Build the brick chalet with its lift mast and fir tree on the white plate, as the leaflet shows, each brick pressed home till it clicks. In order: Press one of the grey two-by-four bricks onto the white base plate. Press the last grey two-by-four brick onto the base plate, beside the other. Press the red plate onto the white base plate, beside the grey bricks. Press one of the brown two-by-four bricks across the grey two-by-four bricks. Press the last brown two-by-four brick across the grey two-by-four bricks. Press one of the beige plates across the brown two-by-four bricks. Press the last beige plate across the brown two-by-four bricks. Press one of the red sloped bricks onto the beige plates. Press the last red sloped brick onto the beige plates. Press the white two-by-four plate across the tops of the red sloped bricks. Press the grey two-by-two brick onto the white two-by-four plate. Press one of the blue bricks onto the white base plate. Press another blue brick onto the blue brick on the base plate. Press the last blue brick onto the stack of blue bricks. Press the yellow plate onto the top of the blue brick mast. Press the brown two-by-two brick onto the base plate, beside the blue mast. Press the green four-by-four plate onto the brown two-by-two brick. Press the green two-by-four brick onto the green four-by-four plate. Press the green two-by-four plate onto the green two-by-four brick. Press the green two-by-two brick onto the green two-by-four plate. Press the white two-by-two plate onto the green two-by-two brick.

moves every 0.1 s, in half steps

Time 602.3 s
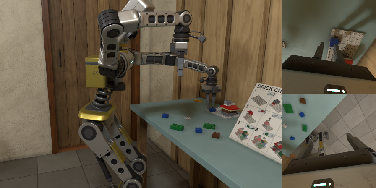C513 R541540516500600500487500401110e473492493 L610610649500600500595500532032e549541686

L409496468498534501500e480480554
L407502466498536501500e481484546
L405502467500536500500e484488532
L405502467501536502500
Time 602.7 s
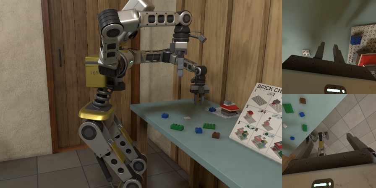C513 R541540516500600500487500401110e473492492 L589610642501600500600499505029e545537696

L407502466501536502500
L407502468500536500500
L407502468498536501500
L407502466499536503500
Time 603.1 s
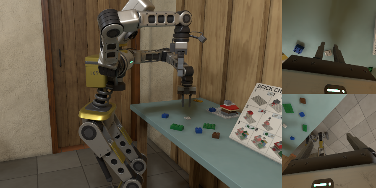C513 R541540516500600500487500401110e473492492 L568610635501600500597499477029e543536700

L407502466501536502500
L407502466501536502500e509498484
L409502468501534502500e513494478
L421500472500530500500
